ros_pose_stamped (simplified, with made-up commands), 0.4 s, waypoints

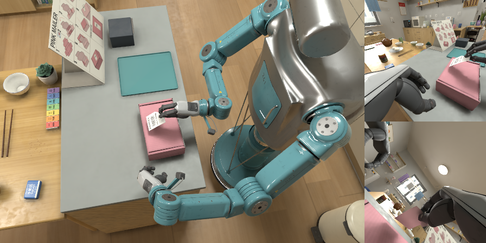R 531 5 973, 81 -18 -55, 57 3 82, 0, tips 15 44 124, 21 53 125, 4 53 125. L 581 214 952, -37 -45 -82, -85 52 9, 27, tips 15 -26 124, 21 -68 125, 4 -68 125. Base. Camera 581 501 1907, -11 -44 -89, -98 17 4
right_pose: {position: {x: 0.5308, y: 0.0045, z: 0.9735}, orientation: {x: 0.642, y: 0.604, z: 0.265, w: 0.390}}
right_gripper: {position: 0.0000}
right_thumb: {thumb_x: 0.0155, thumb_y: 0.0438, thumb_z: 0.1237}
right_index: {index_x: 0.0209, index_y: 0.0532, index_z: 0.1249}
right_middle: {middle_x: 0.0038, middle_y: 0.0526, middle_z: 0.1251}
left_pose: {position: {x: 0.5810, y: 0.2137, z: 0.9518}, orientation: {x: 0.477, y: -0.825, z: 0.108, w: 0.284}}
left_gripper: {position: 0.0272}
left_thumb: {thumb_x: 0.0152, thumb_y: -0.0257, thumb_z: 0.1243}
left_index: {index_x: 0.0210, index_y: -0.0680, index_z: 0.1254}
left_middle: {middle_x: 0.0041, middle_y: -0.0678, middle_z: 0.1252}
base: {forward: 0.0000, left: 0.0000, turn_left: 0.000}

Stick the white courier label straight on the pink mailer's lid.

right_pose: {position: {x: 0.5313, y: 0.0032, z: 0.9677}, orientation: {x: 0.641, y: 0.606, z: 0.266, w: 0.389}}
right_thumb: {thumb_x: 0.0155, thumb_y: 0.0538, thumb_z: 0.1197}
right_index: {index_x: 0.0199, index_y: 0.0452, index_z: 0.1209}
right_middle: {middle_x: 0.0048, middle_y: 0.0476, middle_z: 0.1221}
left_pose: {position: {x: 0.5816, y: 0.1968, z: 0.9515}, orientation: {x: 0.445, y: -0.854, z: 0.097, w: 0.250}}
left_gripper: {position: 0.0275}
left_thumb: {thumb_x: 0.0154, thumb_y: -0.0254, thumb_z: 0.1243}
left_index: {index_x: 0.0209, index_y: -0.0679, index_z: 0.1252}
left_middle: {middle_x: 0.0041, middle_y: -0.0681, middle_z: 0.1253}
